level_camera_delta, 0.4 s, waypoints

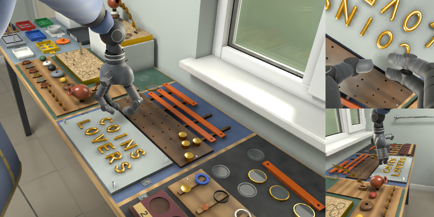R -126 575 852, 4 100 -7, -92 6 40, 22, tips 0 -23 158, 15 22 160, -15 22 160. Base. Camera 623, 1 55 84, 100 -2 0

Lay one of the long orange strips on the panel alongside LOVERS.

R594500530502443504501t500499500i500500500m500501500 B500500500
